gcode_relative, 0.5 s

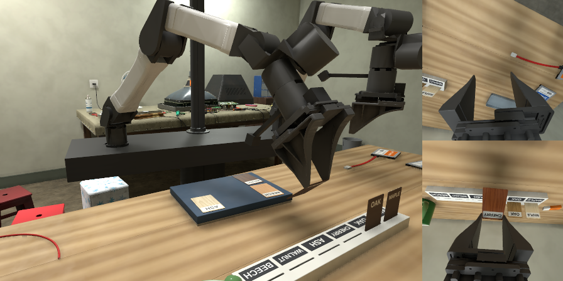R 587 -30 98, 66 11 -74, -13 99 3, 44. L 418 255 136, -2 -1 -100, -58 81 1, 75. Camera 907 -347 254, -90 38 -22, 39 92 0

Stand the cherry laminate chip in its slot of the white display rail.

T1 G91 G1 X48.9 Y22.5 Z0.4 A3.3 B-19.1 C-0.2 S33.7
